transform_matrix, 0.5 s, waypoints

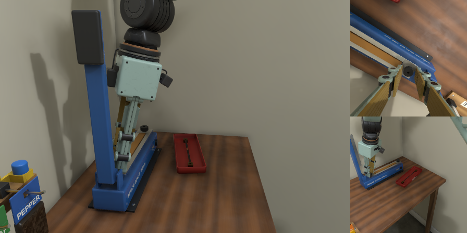R 901 -95 102, 21 8 -97, -42 91 -1, 35. Camera 692 451 400, 13 -94 -32, -99 -14 1
matrix: -0.883 -0.419 0.212 0.901 -0.411 0.908 0.084 -0.095 -0.228 -0.013 -0.974 0.102; gripper: 0.035

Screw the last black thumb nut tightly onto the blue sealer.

matrix: -0.428 -0.898 0.105 0.903 -0.877 0.441 0.193 -0.097 -0.220 -0.010 -0.976 0.102
